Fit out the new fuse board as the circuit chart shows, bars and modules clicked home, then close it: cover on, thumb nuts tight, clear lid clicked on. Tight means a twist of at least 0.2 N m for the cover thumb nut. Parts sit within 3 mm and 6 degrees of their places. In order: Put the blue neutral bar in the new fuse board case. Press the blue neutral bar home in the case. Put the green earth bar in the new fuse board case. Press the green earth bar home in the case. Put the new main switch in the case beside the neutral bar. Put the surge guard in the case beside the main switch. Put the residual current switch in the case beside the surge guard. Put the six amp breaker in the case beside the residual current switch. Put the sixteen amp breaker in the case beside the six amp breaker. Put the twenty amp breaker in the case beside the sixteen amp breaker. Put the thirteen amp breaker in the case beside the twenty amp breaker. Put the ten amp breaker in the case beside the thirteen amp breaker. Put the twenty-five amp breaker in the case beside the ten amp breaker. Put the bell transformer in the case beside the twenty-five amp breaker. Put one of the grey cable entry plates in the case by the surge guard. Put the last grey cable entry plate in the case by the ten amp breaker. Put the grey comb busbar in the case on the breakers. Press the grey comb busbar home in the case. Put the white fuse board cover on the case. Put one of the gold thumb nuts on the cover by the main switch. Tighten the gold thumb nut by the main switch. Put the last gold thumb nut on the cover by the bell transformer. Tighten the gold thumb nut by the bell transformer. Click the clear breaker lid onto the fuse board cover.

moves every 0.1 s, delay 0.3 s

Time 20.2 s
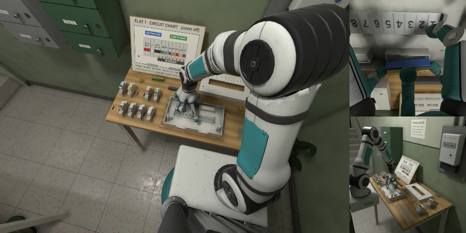C563 R515677355499600506461495592108t500382627i555482649m528539647r513483593l450493646e537537289

hold
hold
hold
R501500500500500501500
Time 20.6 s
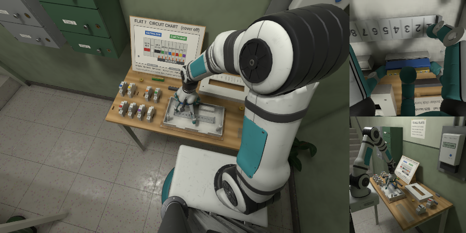C563 R515678354497600502468497595108t500382627i555482649m528539647r513483593l450493646e538537290

R501501500500501501500
R501501500
R501501500501501500500
R501501500504501499500
R501502498507500498500
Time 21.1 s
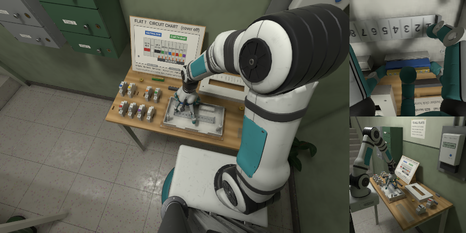C563 R515678354497600502469497595108t500382627i555482649m528539647r513483593l450493646e538537290

R501502498508500499500
R501501498506500499500
R501501498503500499500
hold
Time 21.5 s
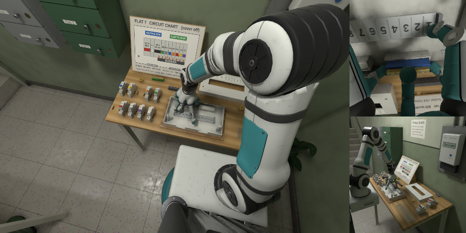C563 R515679354498600508470492595108t500382627i555482649m528539647r513483593l450493646e537537289

hold
Ri494502498m506508500l493498500
Rm510514500l487496500
Ri494502498m511516499l483494499
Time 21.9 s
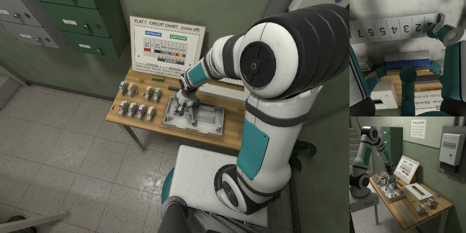C563 R515679354500599514470487594108t500382627i555482649m528539647r513483593l450493646e537536288

Rm508510499l491495500
R500499499m500499499l503495500
Rm496494500l508496501
Rl508497500
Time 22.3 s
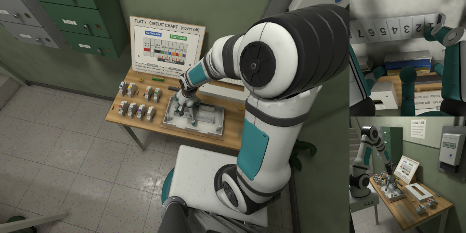C563 R515679354500599513470487594117t500382627i550484647m536549647r513483593l440490646e537536288

Rl505498500
hold
Rm499499500l501499500
hold
